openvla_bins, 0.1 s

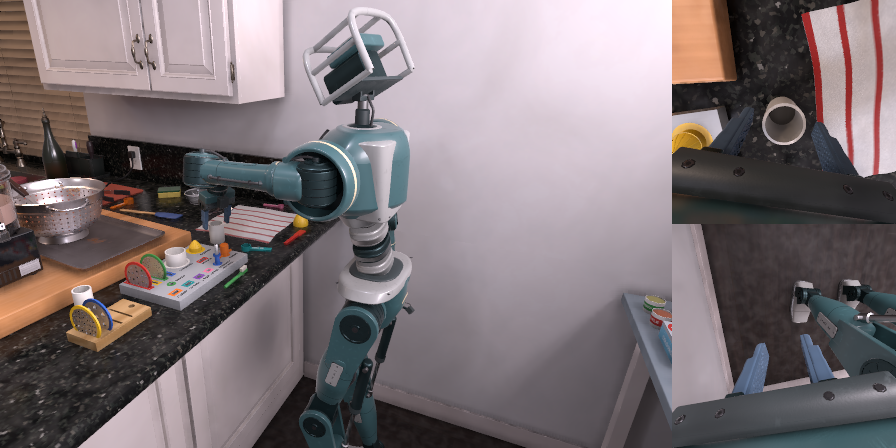R 205 458 1705, -6 99 10, -17 9 -98, 40. L -408 -6 1457, -17 85 50, 68 -27 68, 72. Base. Camera 1529, 2 -93 -37

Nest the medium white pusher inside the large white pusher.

128 128 128 128 128 128 94 128 128 128 128 128 128 98 128 128 128
